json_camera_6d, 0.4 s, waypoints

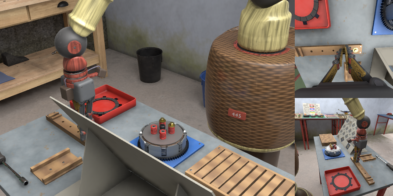R -185 99 1031, 4 87 49, 71 32 -63, 7. Camera 620, -3 -87 -49
{"arm": {"position": [-0.185, 0.099, 1.031], "rotation": [0.705, -0.371, 0.605, 0.708, 0.317, -0.631], "gripper": 0.007}}

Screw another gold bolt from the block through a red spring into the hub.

{"arm": {"position": [-0.187, 0.090, 1.027], "rotation": [0.710, -0.373, 0.598, 0.703, 0.322, -0.634], "gripper": 0.000}}
